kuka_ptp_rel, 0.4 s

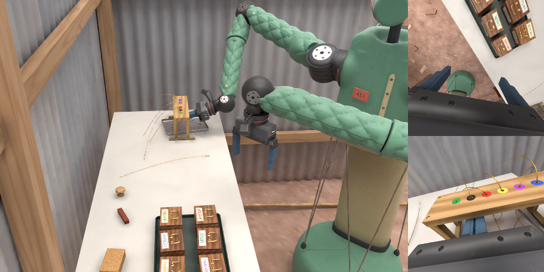R joints 56 114 -101 136 -19 -66 125, 410 -746 876, 67 -67 -31, -71 -71 0, 2. L joints 94 15 -80 88 -87 101 -107, 783 -114 1092, 0 0 -100, 0 -100 0, 110. Torso joints 616. Camera 1665 442 1740, -67 -56 -49, -65 76 0

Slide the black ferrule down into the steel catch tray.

R: PTP_REL {A1 -2.52, A2 1.80, A3 3.85, A4 0.74, A5 13.53, A6 7.74, A7 -5.87}
R: GRIP(4.4)
